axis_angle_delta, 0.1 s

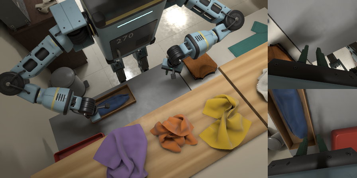R 295 -366 99, 0 0 -100, 100 -1 0, 30. L 281 134 130, 0 0 -100, -72 -69 0, 26. Base. Camera 610 -234 1045, -35 13 -93, 47 88 -6

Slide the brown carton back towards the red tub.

right position: 0.1 0.3 -0.2
left position: 0.2 3.3 0.1; rotation: 0.00 0.00 1.00 5.5
base: 0.0 0.0 0.0
